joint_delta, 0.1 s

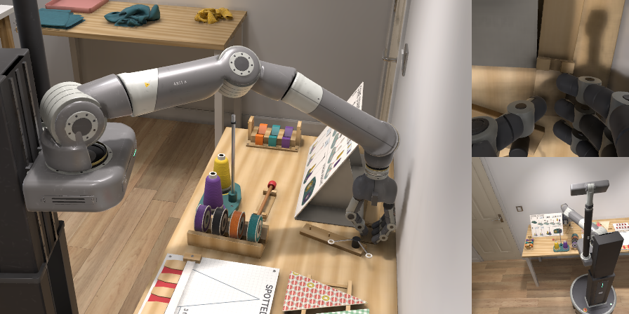R joints -30 81 -44 53 31 71 -17, 777 144 32, 3 -1 -100, 98 -20 3, 8, tips 0 -16 175, 30 15 178, 0 15 178, -30 15 178. Torso joints 900. Base. Camera 416 -1146 1010, 0 86 -51, 100 1 1

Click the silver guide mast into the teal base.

R497511497471493514523501t500500500i500500500m500500500r500500500 B500500500
